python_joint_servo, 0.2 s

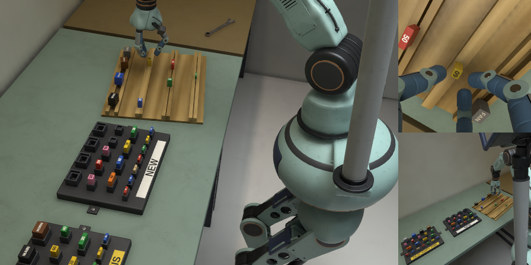R joints 22 34 88 5 51 -40, 502 -209 75, 0 1 -100, 97 25 0, 23, tips 0 -32 146, 12 6 146, -12 6 146. Torso joints 273. Base. Camera 150 1034 864, 10 -75 -65, -98 -19 7
arm.servo_j([0.389, 0.593, 1.529, 0.079, 0.893, -0.691])
arm.gripper.move(0.023)
arm.move_thumb(0.000, -0.032, 0.146)
arm.move_index(0.012, 0.006, 0.146)
arm.move_middle(-0.012, 0.006, 0.146)
torso.move(0.273)
base.move(0.000, 0.000, 0.000)

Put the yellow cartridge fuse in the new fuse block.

arm.servo_j([0.391, 0.604, 1.532, 0.074, 0.874, -0.691])
arm.move_index(0.012, 0.007, 0.146)
arm.move_middle(-0.012, 0.007, 0.146)
